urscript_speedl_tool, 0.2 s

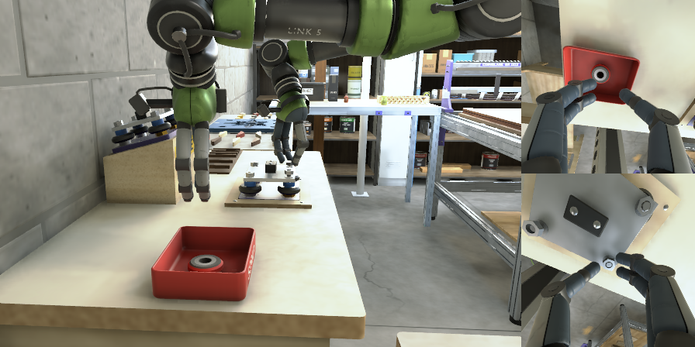R 70 217 1037, -1 100 0, -50 -1 87, 22, tips 0 -20 145, 12 19 146, -12 19 146. L -87 165 605, 0 100 0, -1 0 100, 32, tips 0 25 145, 12 -25 146, -12 -25 147. Base. Camera 291, 0 24 97, 100 0 0

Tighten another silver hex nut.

speedl(in_tool([-0.005, -0.002, 0.003, -0.01, 0.01, -2.00]), a=5) # right
rq_move(211) # right
set_thumb([0.000, 0.000, 0.000]) # right
set_index([0.000, 0.000, 0.000]) # right
set_middle([0.000, 0.000, 0.000]) # right
speedl(in_tool([0.000, 0.000, 0.000, 0.00, 0.00, 0.00]), a=5) # left
rq_move(189) # left
set_thumb([0.000, 0.000, 0.000]) # left
set_index([0.000, 0.000, 0.000]) # left
set_middle([0.000, 0.000, 0.000]) # left
set_base([0.000, 0.000, 0.00])
